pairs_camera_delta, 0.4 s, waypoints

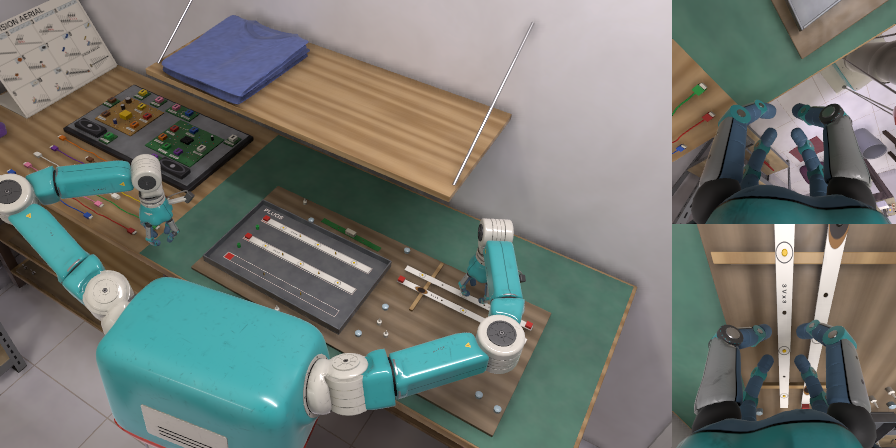R 364 171 1576, -3 70 71, -98 13 -17, 41, tips 0 -27 123, 27 0 123, 0 27 123, -27 0 123. L -452 31 1594, -3 70 71, 94 27 -23, 29, tips 0 21 123, 21 0 123, 0 -21 123, -21 0 123. Base. Camera 2116, 3 -70 -71

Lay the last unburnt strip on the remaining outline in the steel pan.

R: position x=-1 y=+23 z=+23 grip=-1 thumb thumb_x=+0 thumb_y=+1 thumb_z=+0 index index_x=+0 index_y=+0 index_z=+0 middle middle_x=+0 middle_y=+0 middle_z=+0 ring ring_x=+0 ring_y=+0 ring_z=+0 | L: position x=+0 y=+0 z=+0 grip=-1 thumb thumb_x=+0 thumb_y=-1 thumb_z=+0 index index_x=+0 index_y=+0 index_z=+1 middle middle_x=+0 middle_y=+0 middle_z=+1 ring ring_x=+0 ring_y=+0 ring_z=+1 | base forward=+0 left=+0 turn_left=+0.0
